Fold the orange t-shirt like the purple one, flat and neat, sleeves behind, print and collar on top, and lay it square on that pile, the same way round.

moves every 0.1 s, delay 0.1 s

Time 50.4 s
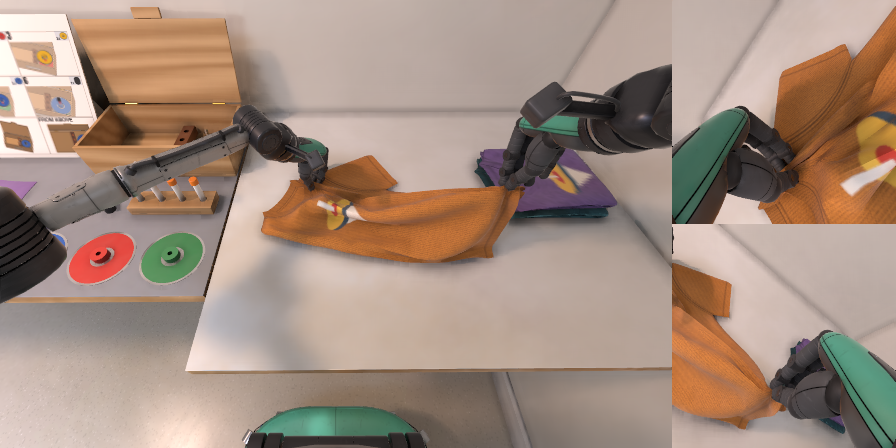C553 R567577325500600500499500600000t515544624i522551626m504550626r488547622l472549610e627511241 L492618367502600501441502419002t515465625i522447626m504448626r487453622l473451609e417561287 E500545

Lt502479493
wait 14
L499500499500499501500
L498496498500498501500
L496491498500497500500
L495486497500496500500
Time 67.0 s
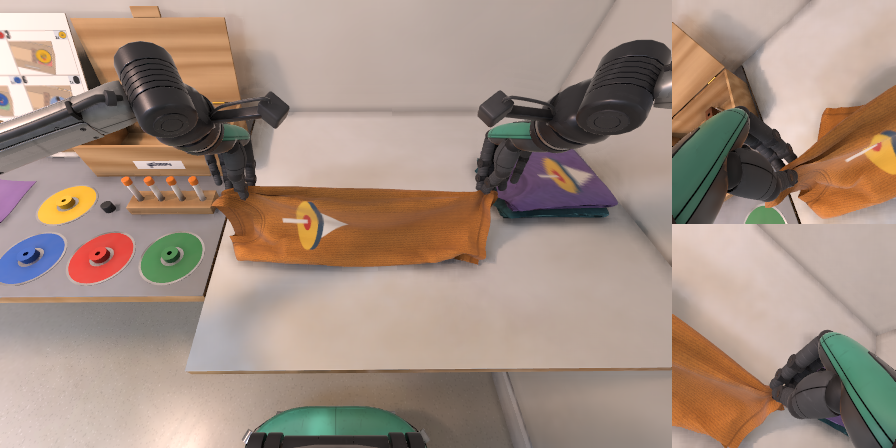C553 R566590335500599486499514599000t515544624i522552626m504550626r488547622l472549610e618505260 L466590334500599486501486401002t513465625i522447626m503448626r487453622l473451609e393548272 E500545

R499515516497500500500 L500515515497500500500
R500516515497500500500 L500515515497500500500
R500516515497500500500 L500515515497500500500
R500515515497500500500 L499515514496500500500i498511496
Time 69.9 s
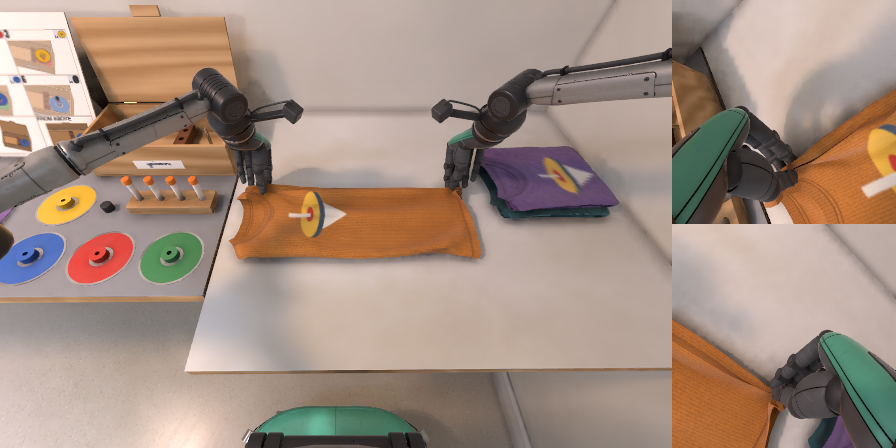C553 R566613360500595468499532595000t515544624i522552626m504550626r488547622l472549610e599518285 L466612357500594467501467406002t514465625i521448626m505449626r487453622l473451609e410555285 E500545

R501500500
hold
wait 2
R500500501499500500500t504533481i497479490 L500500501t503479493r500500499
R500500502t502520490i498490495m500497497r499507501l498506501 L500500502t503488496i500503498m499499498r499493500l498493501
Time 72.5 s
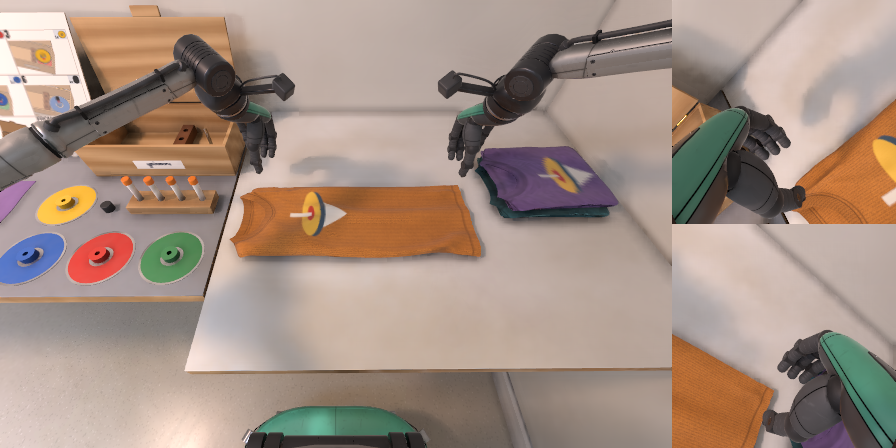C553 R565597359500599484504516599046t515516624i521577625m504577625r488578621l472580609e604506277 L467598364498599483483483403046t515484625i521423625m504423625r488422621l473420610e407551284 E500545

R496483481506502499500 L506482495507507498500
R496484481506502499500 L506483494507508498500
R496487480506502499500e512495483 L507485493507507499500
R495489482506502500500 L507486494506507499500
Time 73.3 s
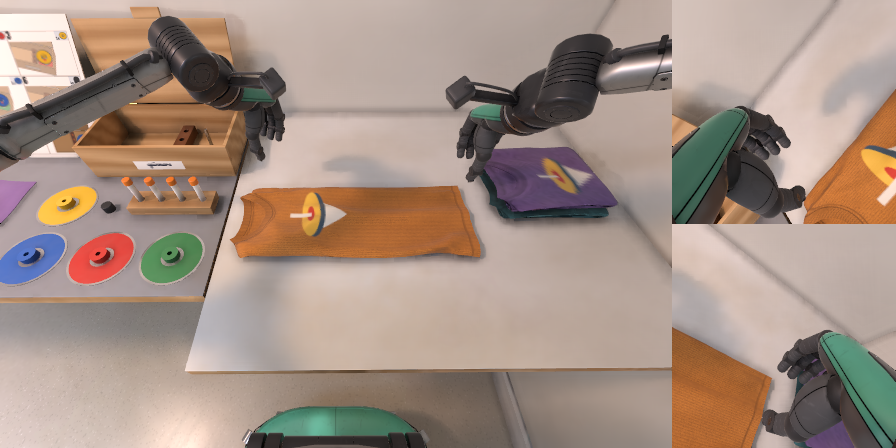C553 R562587347500600500509500600046t515516624i521577625m504577625r488578621l472580609e611501266 L472588361500600500466500406046t515484625i521423625m504423625r488422621l473420610e401549280 E500545

L500500500
hold
hold
E500508
E500531
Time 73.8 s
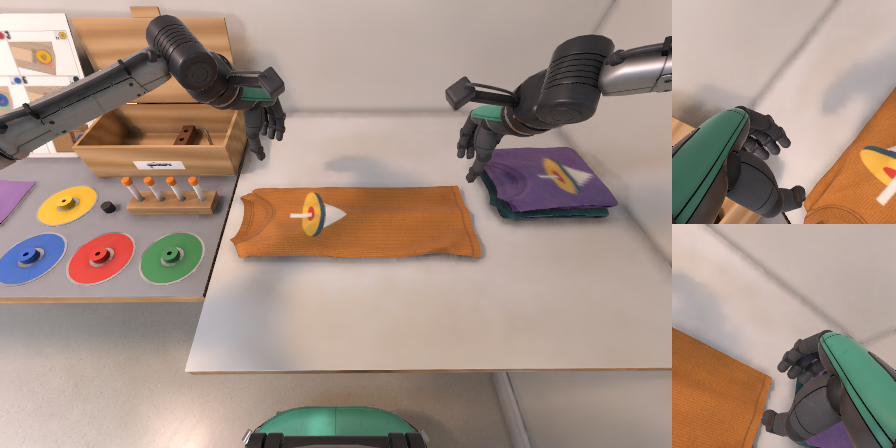C553 R562587347500600499509501600046t515516624i521577625m504577625r488578621l472580609e611501266 L472588361500600500466500406046t515484625i521423625m504423625r488422621l473420610e401549280 E500545

E500559
E500579
E500578
E500555
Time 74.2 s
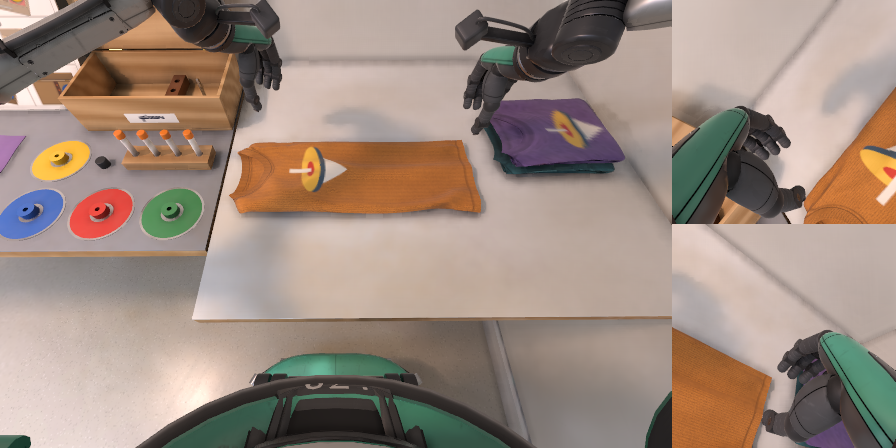C566 R562583350500600499509501600046t515516624i521577625m504577625r488578621l472580609e612497268 L472583364500600500466500406046t515484625i521423625m504423625r488422621l473420610e401545283 E500558

hold
hold
hold
hold
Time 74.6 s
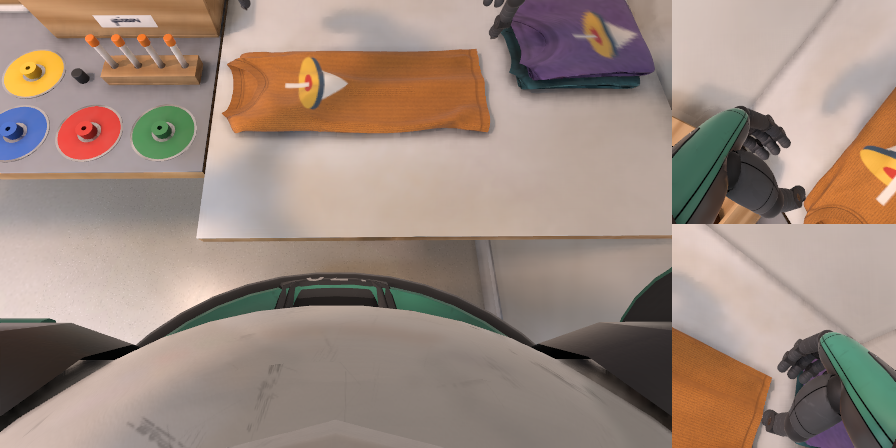C574 R562581352500600499509501600046t515516624i521577625m504577625r488578621l472580609e612495270 L473581367500600500466500406046t515484625i521423625m504423625r488422621l473420610e401542286 E500566

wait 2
E503498
E519482
E547455
E576428
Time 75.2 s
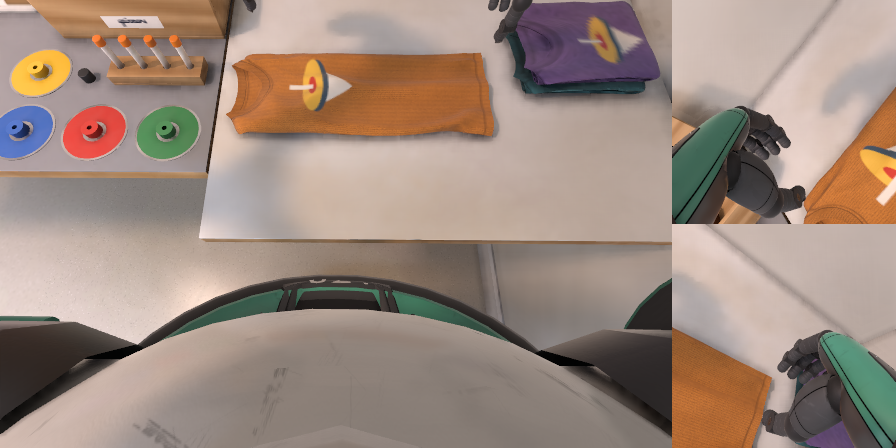C571 R569582347500600499515501599046t515516624i521577625m504577625r488578621l472580609e614496263 L480582367500600500460500408046t515484625i521423625m504423625r488422621l473420610e405543291 E503563

E590415
E580424
hold
hold
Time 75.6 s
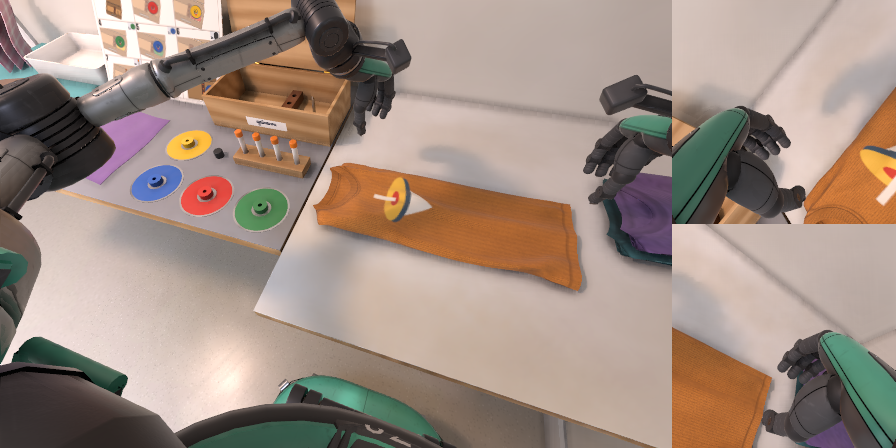C553 R602588316500600499545501589046t515516624i521577625m504577625r488578621l472580609e618502222 L524588363500600500433500425046t515484625i521423625m504423625r488422621l473420610e428549315 E522545

hold
hold
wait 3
B500500499
B500502492
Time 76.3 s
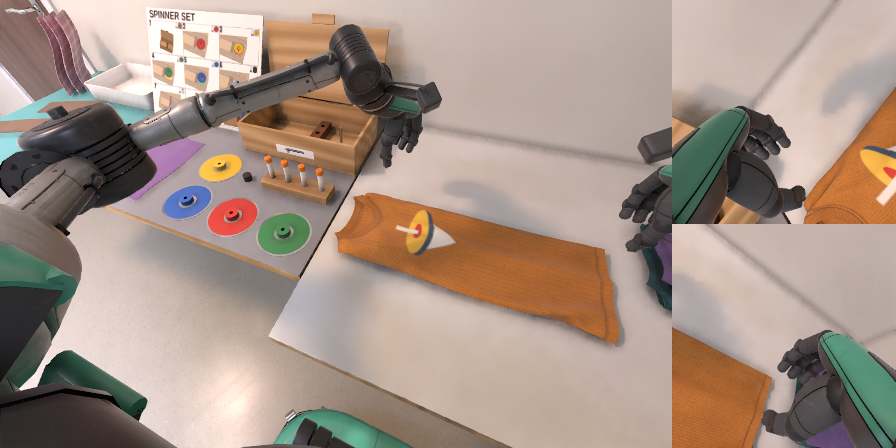C551 R605588313500600499548501588046t515516624i521577625m504577625r488578621l472580609e617502218 L528589362500600500431500428046t515484625i521423625m504423625r488422621l473420610e431550317 E524543

B499505481
B499509469
B498511458
B498514447
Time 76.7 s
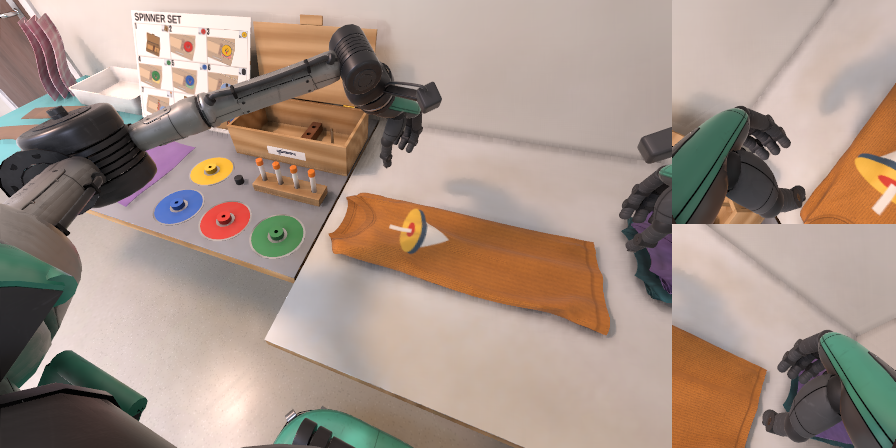C551 R605588313500600499548501588046t515516624i521577625m504577625r488578621l472580609e617502217 L528589362500600500431500428046t515484625i521423625m504423625r488422621l473420610e432550318 E524543

B498517437
B499519429
B498521423
B498522419
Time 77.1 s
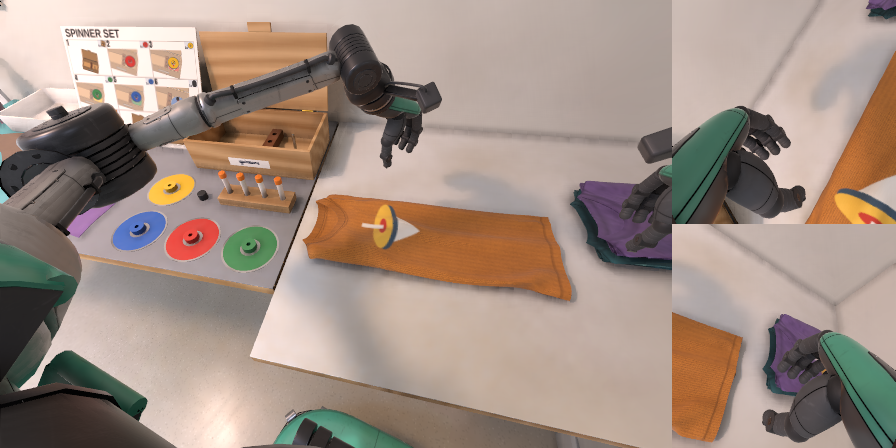C551 R605588313500600499548501588046t515516624i521577625m504577625r488578621l472580609e616502216 L528589362500600500431500428046t515484625i521423625m504423625r488422621l473420610e433550319 E524543

B498523417
B498522416
B498522417
B498521421
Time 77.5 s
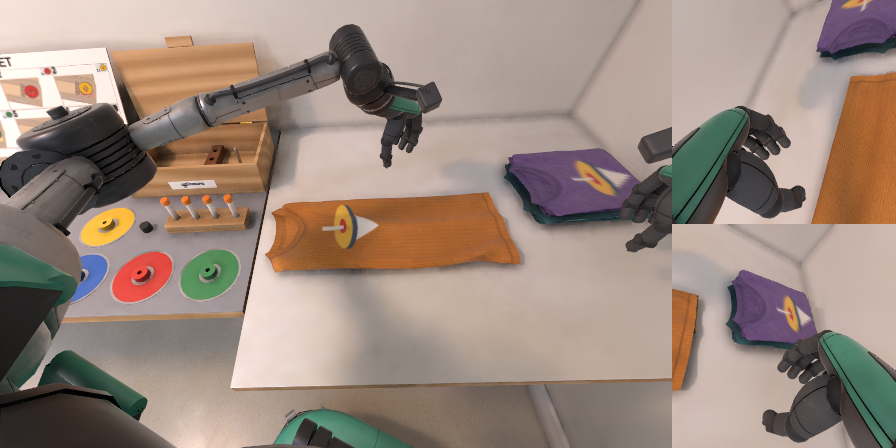C551 R605588313500600499548501588046t515516624i521577625m504577625r488578621l472580609e616502215 L528589362500600500431500428046t515484625i521423625m504423625r488422621l473420610e433550319 E524543

B498520427
B498518434
B498516442
B499513452
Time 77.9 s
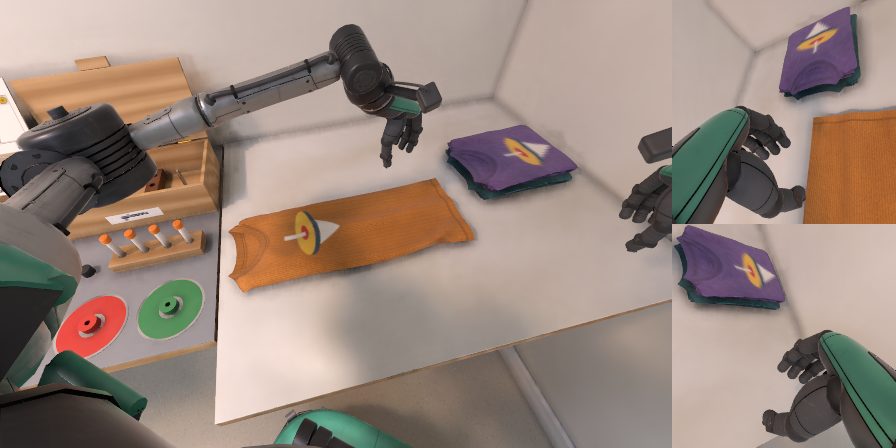C551 R605588313500600499548500588046t515516624i521577625m504577625r488578621l472580609e617502216 L528589362500600500431500428046t515484625i521423625m504423625r488422621l473420610e432550318 E524543

B499510463
B499506475
B499503488
L500499499
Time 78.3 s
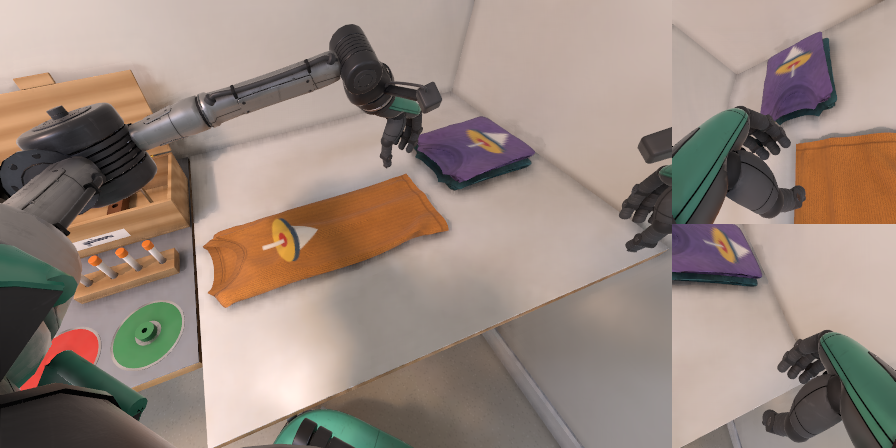C551 R605588313500600499548501588046t515516624i521577625m504577625r488578621l472580609e617502218 L528589362500600500431500428046t515484625i521423625m504423625r488422621l473420610e431550317 E524543

hold
hold
L496500500500501500500
L490500500500502500500
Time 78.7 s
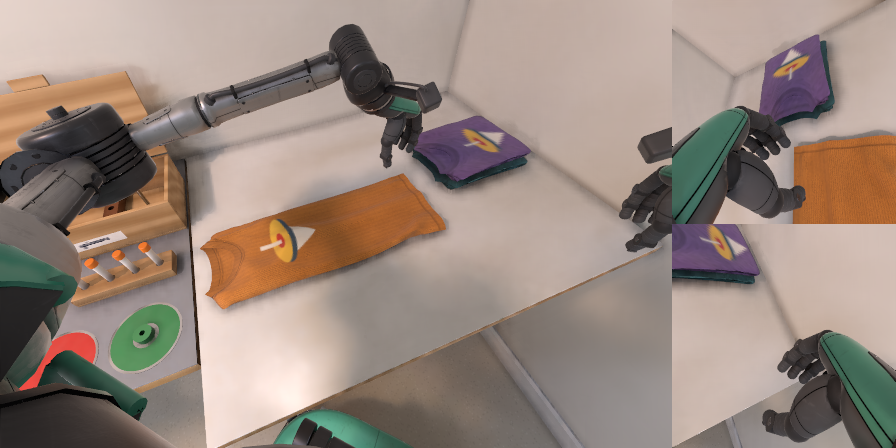C551 R605588313500600499548501588046t515516624i521577625m504577625r488578621l472580609e617502218 L528589362500600500431500428046t515484625i521423625m504423625r488422621l473420610e430550316 E524543

L483500500499504499500
L478501500499505499500
L474501500499507499500
L470501500499507499500
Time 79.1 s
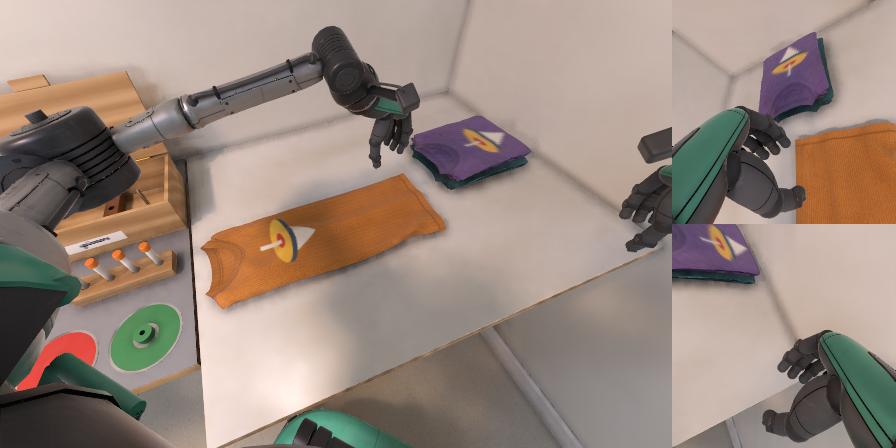C551 R605588313500600499548501588046t515516624i521577625m504577625r488578621l472580609e617502219 L521589362501600499427500432046t515484625i521423625m504423625r488422621l473420610e423550314 E524543

L468502499498508499500
L468503499498508499500
L469504498498508499500
L469505497499508499500
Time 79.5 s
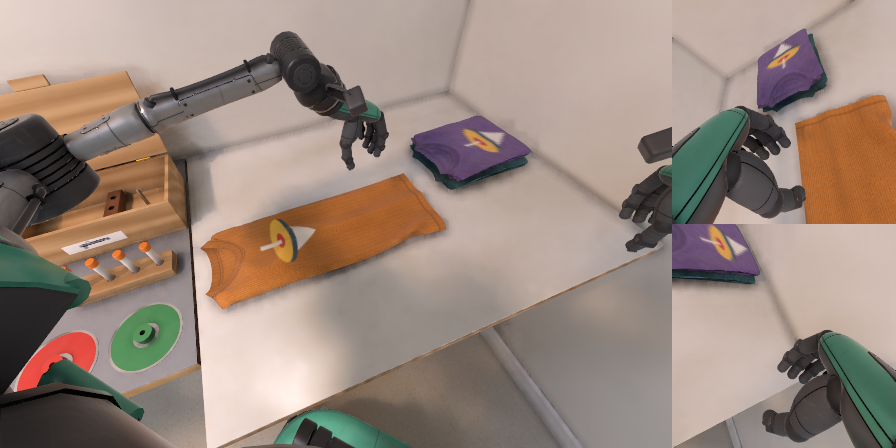C551 R605588313500600499548501588046t515516624i521577625m504577625r488578621l472580609e617502219 L508590362502600497420500440046t515484625i521423625m504423625r488422621l473420610e412549308 E524543

L469505496499508499500
L470507496498507499500
L471509495498507499500
L472511494498508499500
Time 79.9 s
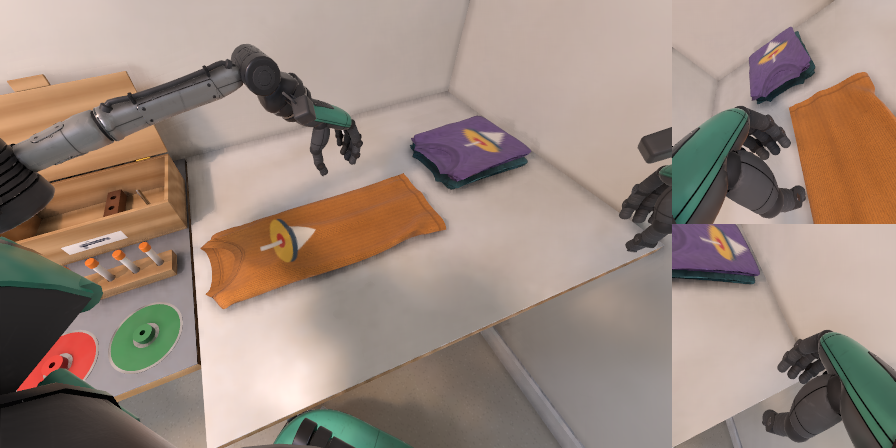C551 R605588313500600499548501588046t515516624i521577625m504577625r488578621l472580609e617502219 L496593360504600495414500449046t515484625i521423625m504423625r488422621l473420610e404547302 E524543

L474516494498508499500
L478520494498508499500
L484522496499507499500
L489521497499506499500
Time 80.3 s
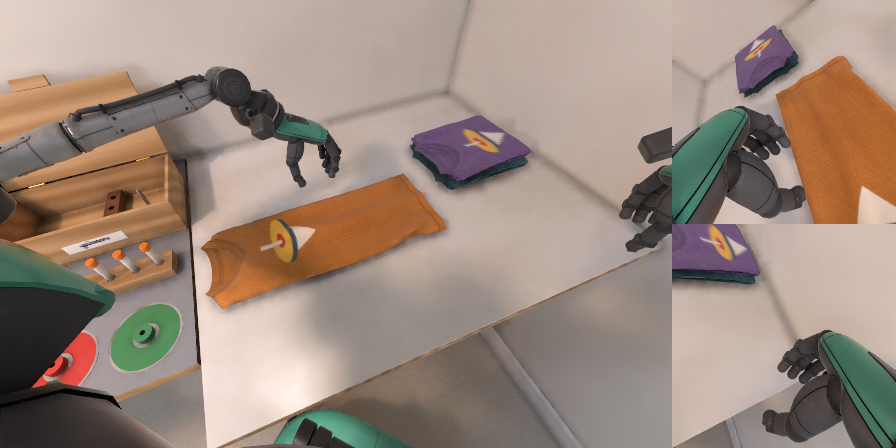C551 R605588313500600499548501588046t515516624i521577625m504577625r488578621l472580609e617502219 L486599358505600492409501459046t515484625i521423625m504423625r488422621l473420610e399547297 E524543

L495517498499505499500
L498513499
L500507500
L500502500500501500500
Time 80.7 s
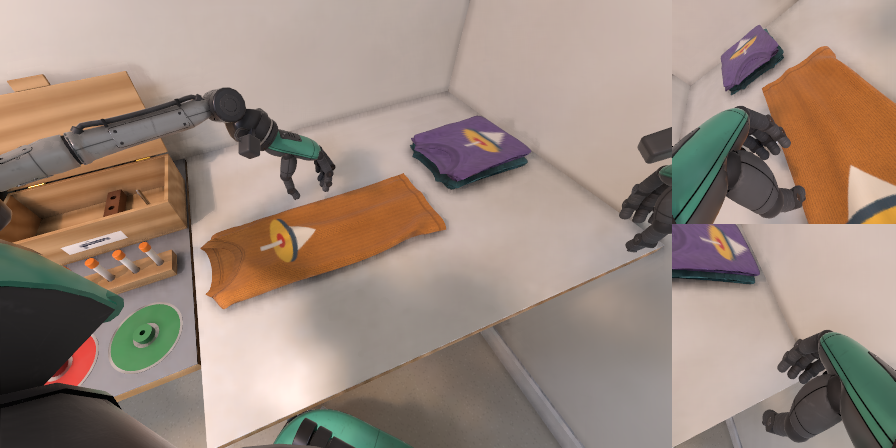C551 R605588313500600499548501588046t515516624i521577625m504577625r488578621l472580609e617502219 L484606357505599491407502464046t515484625i521423625m504423625r488422621l473420610e399548297 E524543

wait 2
L500500499
hold
R503499498500501500500
R509498496501503500500
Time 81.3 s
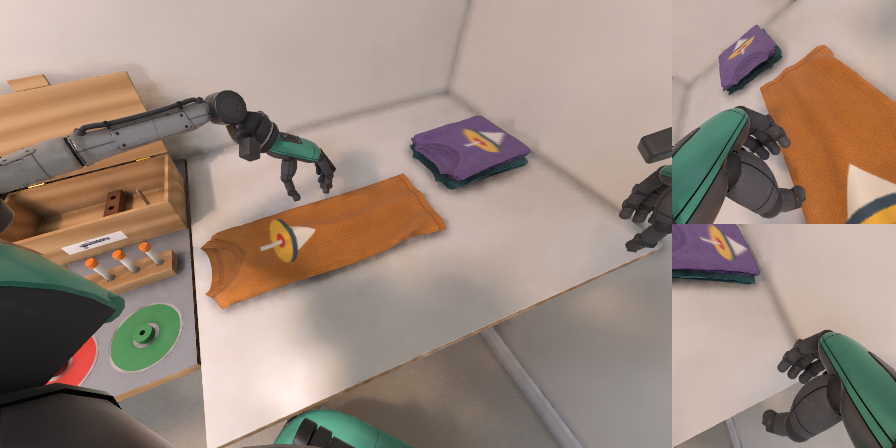C551 R605588313500600499548501588046t515516624i521577625m504577625r488578621l472580609e617502218 L484606357505599491406502465046t515484625i521423625m504423625r488422621l473420610e399548297 E524543

R515496494501505501500
R521495491502507501500
R526494487502508501500
R530495484503510502500e505505476
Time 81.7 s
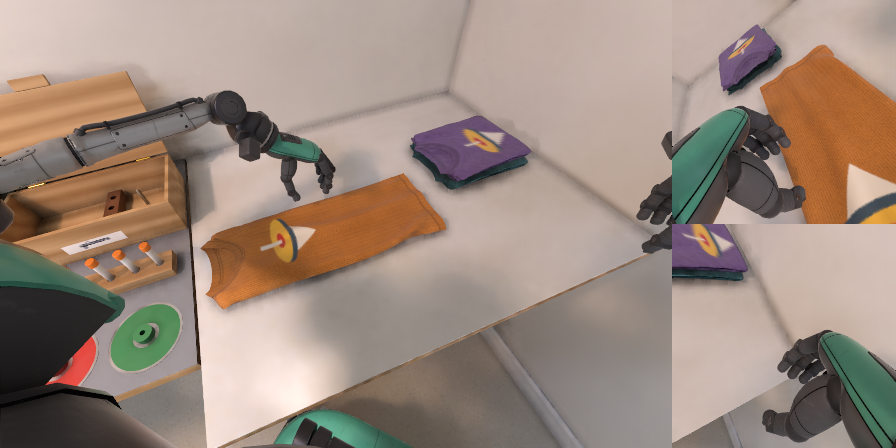C551 R611587310499600501555499584046t515516624i521577625m504577625r488578621l472580609e619504212 L484606357505599491406502465046t515484625i521423625m504423625r488422621l473420610e399548297 E524543

R532496481503512503500e505507473
R533497478504513504500e505511470
R533500475504514505500e506517467
R530503474504515506500e506522466
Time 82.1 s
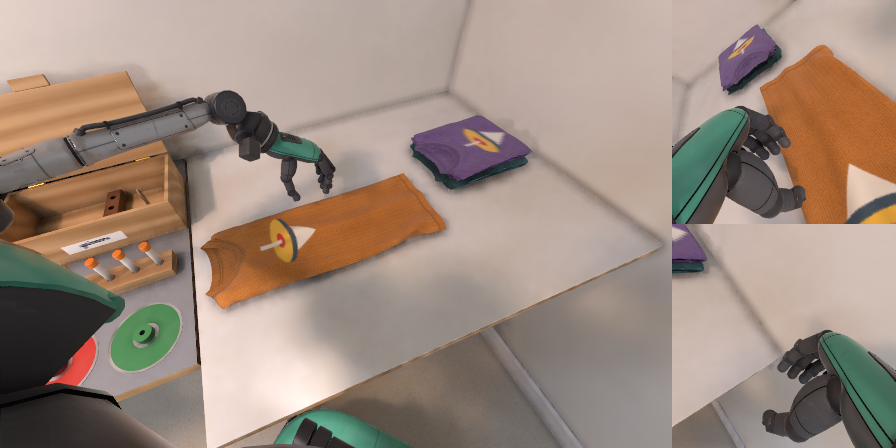C551 R624585303495600507568498574046t515516624i521577625m504577625r488578621l472580609e622509199 L484606357505599491406502465046t515484625i521423625m504423625r488422621l473420610e399548297 E524543

R526507473504515508500e505527466
R519513475504515510500e504532468 L500500500
R511517479505514512500e502536471
R501522484506512514500e500542475
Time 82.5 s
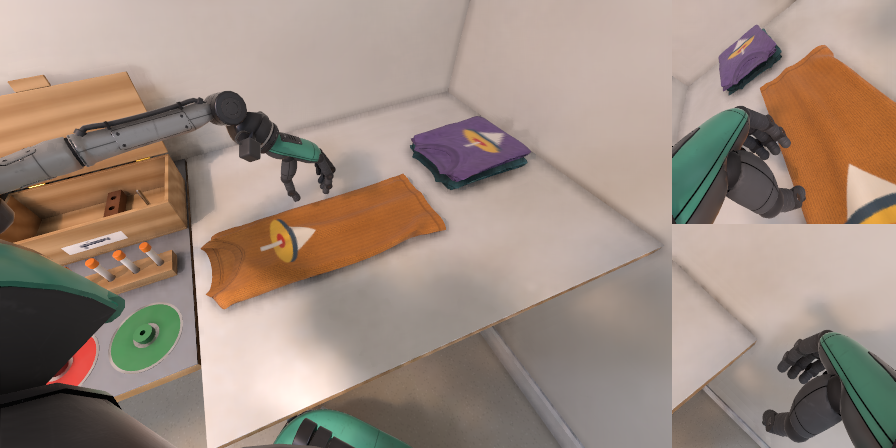C551 R633589293484598515582504558046t515516624i521577625m504577625r488578621l472580609e623522187 L484606357505599491406502465046t515484625i521423625m504423625r488422621l473420610e399548297 E524543

R491525491506510515500e499549481
R479526500506508517500e497553489
R467527508506505518500e496556498
R453524520506502519500e495558507
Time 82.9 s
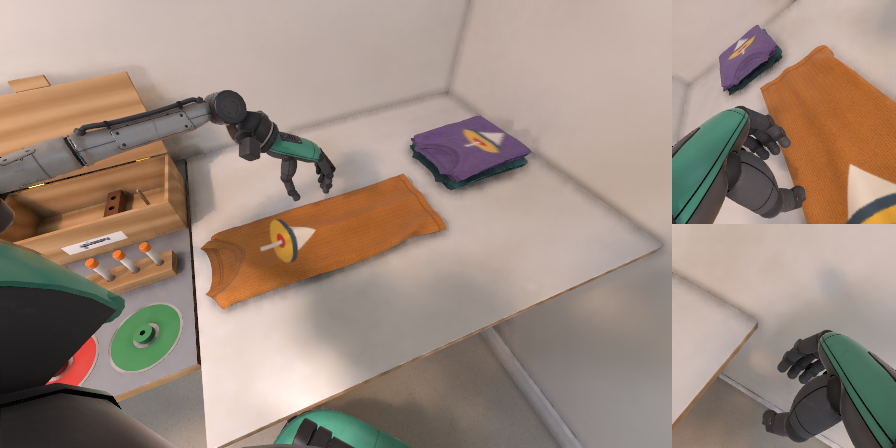C551 R627599291466590527586518548046t515516624i521577625m504577625r488578621l472580609e623543181 L484606357505599491406502465046t515484625i521423625m504423625r488422621l473420610e399548297 E524543

R442519529506500520500e492559518
R431512538506497520500e490557530
R422505543505495519500e489551541
R416497544503493518500e488542550
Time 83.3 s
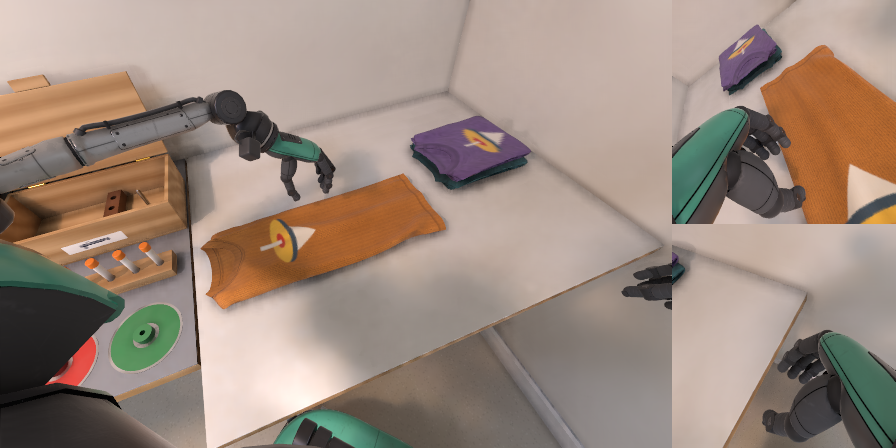C551 R601605304442575532577537551046t515516624i521577625m504577625r488578621l472580609e619566192 L484606357505599491406502465046t515484625i521423625m504423625r488422621l473420610e399548297 E524543

R414490542501492515500e488531556
R414485539499491511500e487519561
R414483533498490508500e486510564
R415480526497489504500e484500564
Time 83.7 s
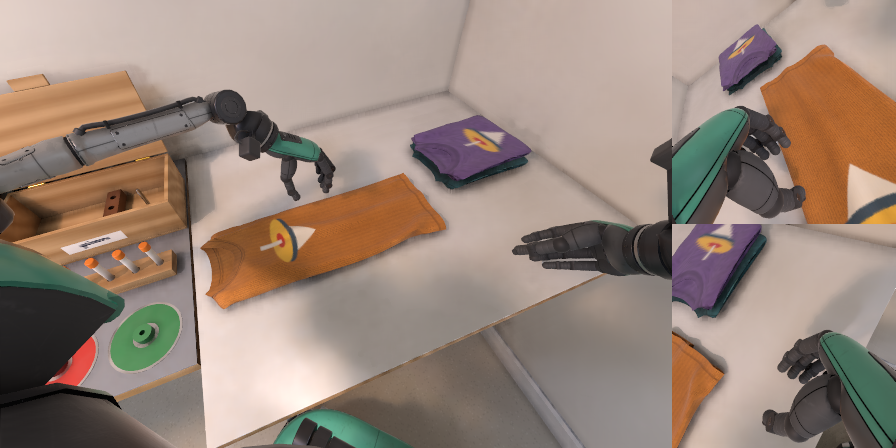C551 R565600320426562525562551560046t515516624i521577625m504577625r488578621l472580609e613575217 L484606357505599491406502465046t515484625i521423625m504423625r488422621l473420610e399548297 E524543

R416480519497488500500e483492563
R420479513498488496500e481483562
R425483506498488492500e479478559
R432486500499489489500e477472555
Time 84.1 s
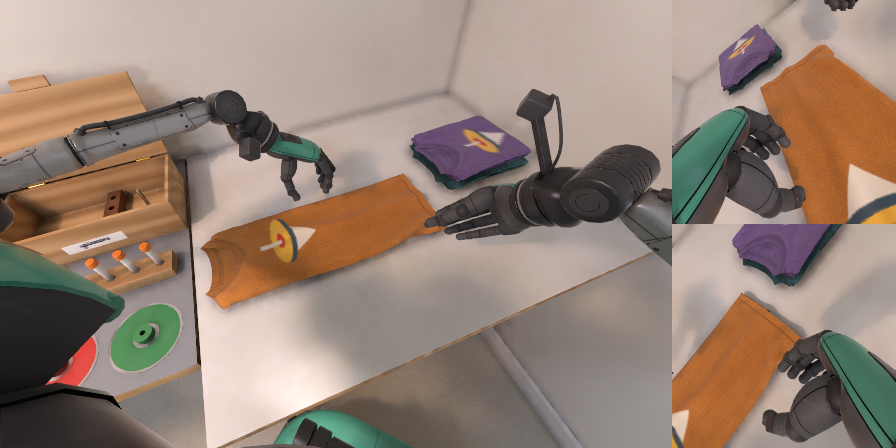C551 R532592326424564510552552567046t515516624i521577625m504577625r488578621l472580609e605570242 L484606357505599491406502465046t515484625i521423625m504423625r488422621l473420610e399548297 E524543

R440489496500490486500e476468549
R449493494501491484500e474464544
R458496493502492483500e473463538
R467499493503494482500e474463532
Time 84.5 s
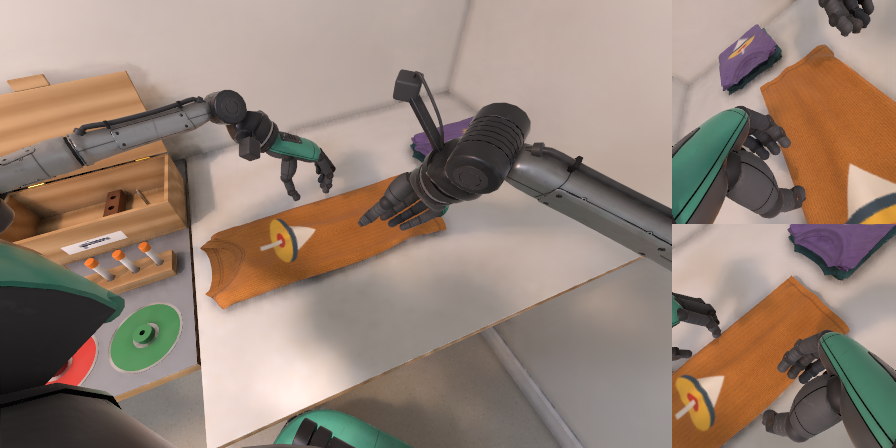C551 R509590324438578500552541574046t515516624i521577625m504577625r488578621l472580609e595556260 L484606357505599491406502465046t515484625i521423625m504423625r488422621l473420610e399548297 E524543

R476501493504496482500e474463527
R482502495504497482500e475465522
R488502497505498483500e476468517
R493502498505498484500e477471513
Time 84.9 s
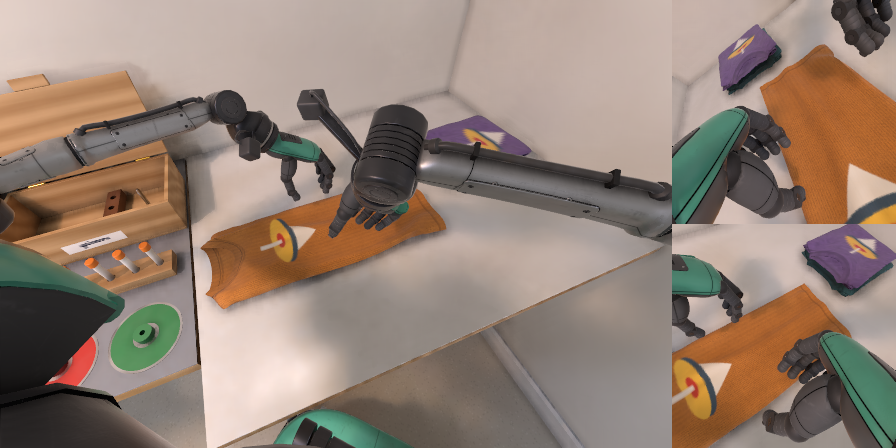C551 R501591322460591502556523579046t515516624i521577625m504577625r488578621l472580609e585541270 L484606357505599491406502465046t515484625i521423625m504423625r488422621l473420610e399548297 E524543

R497502499506499486500e480474510
R500502500505499487500e481478508
R501501501505500489500e486482505
R501499501504500492500
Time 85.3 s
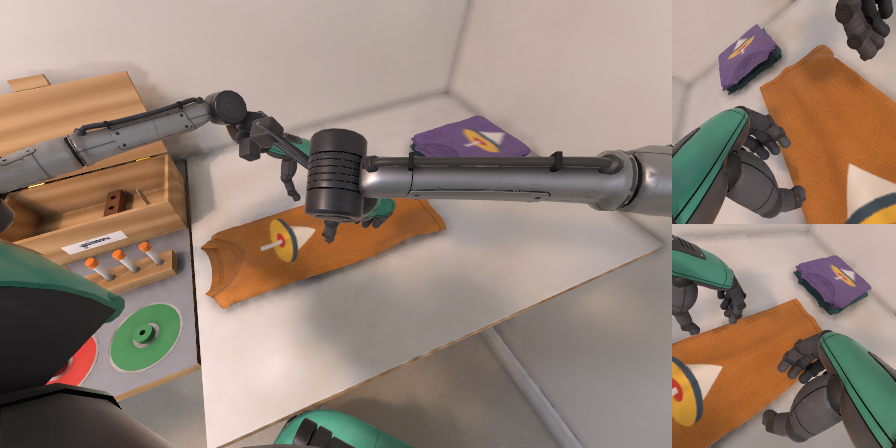C551 R501592322478597509558506581046t515516624i521577625m504577625r488578621l472580609e577532273 L484606357505599491406502465046t515484625i521423625m504423625r488422621l473420610e399548297 E524543

R501500501503500494500e492488502
hold
hold
hold
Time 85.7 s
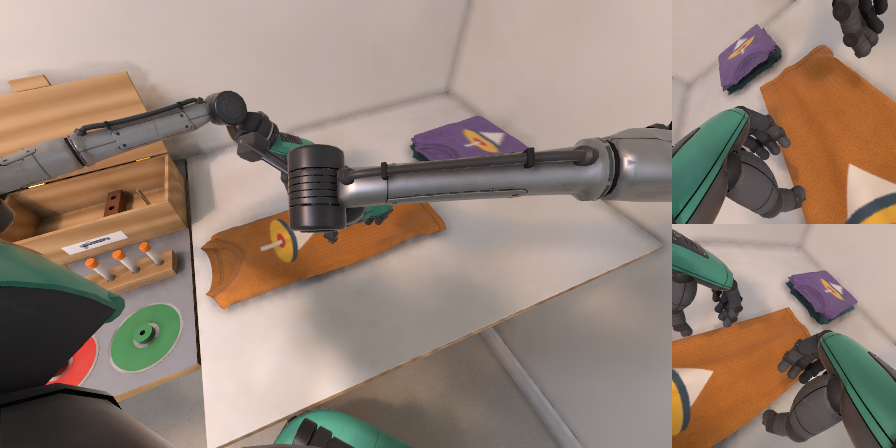C551 R501593323485598512558499581046t515516624i521577625m504577625r488578621l472580609e575529274 L484606357505599491406502465046t515484625i521423625m504423625r488422621l473420610e399548297 E524543

hold
R498502501 L500501500
R496506502500501499500e495511502 L500503499
R494511503501502499500e493521503 L500506499
R493515504e491527503 L500507499
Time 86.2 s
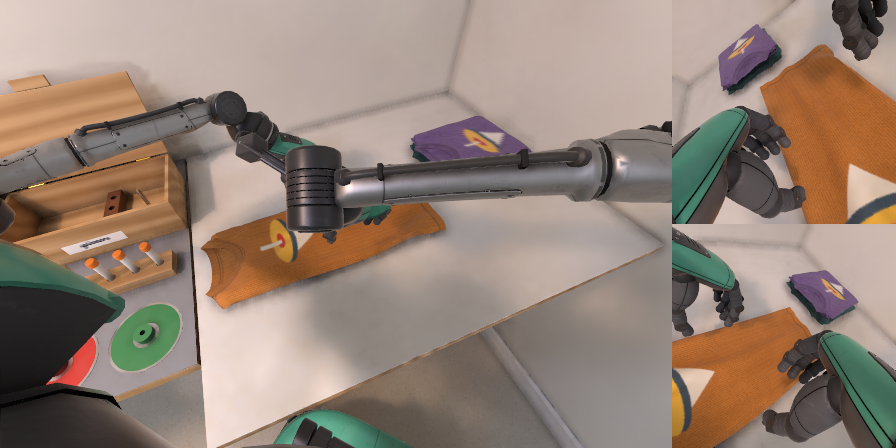C551 R500594323486598512559498581046t515516624i521577625m504577625r488578621l472580609e573534274 L484607357505599491406502465046t515484625i521423625m504423625r488422621l473420610e399549297 E524543

R492518505501502500500e491528502 L500508500
R494519505e491528500 L500507500
R494520503500502500500e492528499 L500507499
R496520502501502499500e492528498 L500507499
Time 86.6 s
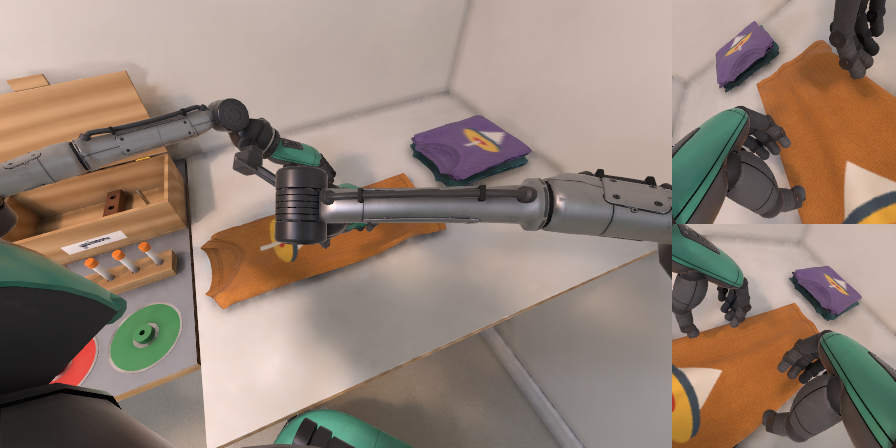C551 R497601325486598514561498579046t515516624i521577625m504577625r488578621l472580609e570545275 L484610357505599491406502465046t515484625i521423625m504423625r488422621l473420610e399549297 E524543

R497521502501502499500e493528497 L500509499
R497521502501502500500e493527495 L499508500500499499500
R498521501500502500500e494527494 L499508499
R499519500501502499500e495525493 L500507499
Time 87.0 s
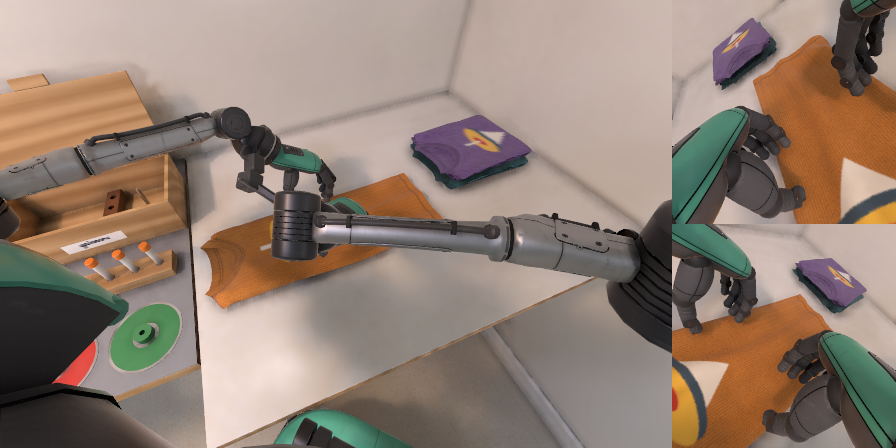C551 R496610326487598514563497578046t515516624i521577625m504577625r488578621l472580609e567556273 L484613356506599491407502464046t515484625i521423625m504423625r488422621l473420610e399550297 E524543

R500516499e496520494 L501506499
R500511500501501500500e497514495 L500504499
R500506500e499508497
hold
